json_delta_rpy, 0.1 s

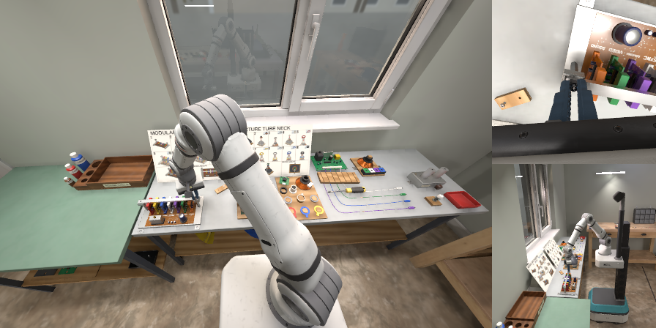R 443 364 104, 1 0 -100, -32 95 0, 8. Base. Camera 4 146 771, 69 -4 -72, -5 -100 0

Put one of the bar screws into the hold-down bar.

{"arm": {"grip": 0.21}}
